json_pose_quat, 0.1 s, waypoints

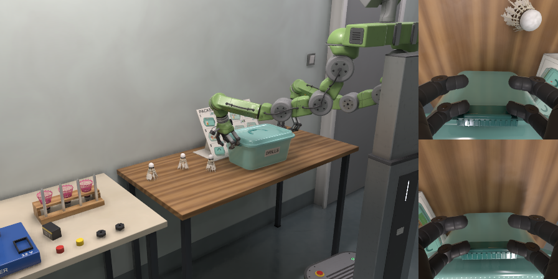R 551 59 132, -3 29 -96, -99 -12 0, 47, tips 18 -31 131, 18 31 130, -18 32 130, -18 -32 130. L 497 482 132, 4 -29 -96, 99 13 1, 47, tips 19 31 131, 18 -31 131, -18 -32 131, -18 32 131. Base. Camera -1054 1473 791, 83 -46 -32, -49 -87 -1
{"right": {"position": [0.551, 0.059, 0.132], "rotation": [0.098, -0.742, 0.655, 0.109], "gripper": 0.047, "thumb": [0.018, -0.031, 0.131], "index": [0.018, 0.031, 0.130], "middle": [-0.018, 0.032, 0.130], "ring": [-0.018, -0.032, 0.130]}, "left": {"position": [0.497, 0.482, 0.132], "rotation": [0.112, 0.654, 0.742, -0.096], "gripper": 0.047, "thumb": [0.019, 0.031, 0.131], "index": [0.018, -0.031, 0.131], "middle": [-0.018, -0.032, 0.131], "ring": [-0.018, 0.032, 0.131]}, "base": [0.000, 0.000, 0.000]}

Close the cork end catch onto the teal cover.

{"right": {"position": [0.549, 0.066, 0.132], "index": [0.018, 0.032, 0.131], "middle": [-0.018, 0.032, 0.131], "ring": [-0.018, -0.032, 0.131]}, "left": {"position": [0.498, 0.474, 0.133], "rotation": [0.107, 0.655, 0.742, -0.092], "gripper": 0.046, "index": [0.018, -0.032, 0.131], "middle": [-0.018, -0.031, 0.131], "ring": [-0.018, 0.031, 0.131]}}
